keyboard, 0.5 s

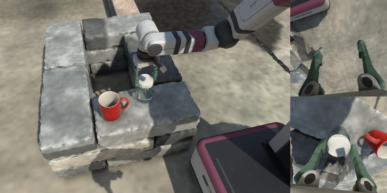R 18 596 591, 0 100 2, -91 0 -41, 62. L 169 537 -6, 0 100 0, 25 0 -97, 100. Camera 1009, 2 76 64, 100 -3 0

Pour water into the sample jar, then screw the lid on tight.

R> a4 r13 w3 i1 q2 x9
